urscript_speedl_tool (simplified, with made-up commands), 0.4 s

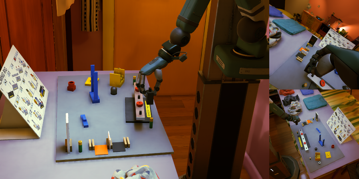R 82 686 1300, 3 98 -20, -99 0 -14, 18, tips 16 30 124, 24 64 126, 7 64 125. Base. Camera 885, 2 46 89, 100 -4 0

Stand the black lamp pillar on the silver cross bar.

speedl(in_tool([0.000, 0.000, 0.000, 0.00, 0.00, 0.00]), a=5)
rq_move(245)
set_thumb([0.000, 0.000, 0.000])
set_index([0.000, 0.000, 0.000])
set_middle([0.000, 0.000, 0.000])
set_base([-0.045, 0.000, 0.000])
